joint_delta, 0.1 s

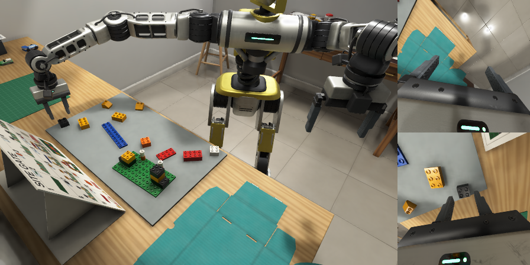R joints 96 85 -115 46 -76 77 -87, 294 -716 66, 0 0 -100, 73 -69 0, 47. L joints 114 30 -99 78 -70 98 -132, 499 157 286, 0 0 -100, 0 100 0, 110. Torso joints 386. Base. Camera 991 -116 661, -75 -7 -66, -13 99 3

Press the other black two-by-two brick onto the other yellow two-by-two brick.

R501500499502498500502500 L500500500500500500500500 B500500500
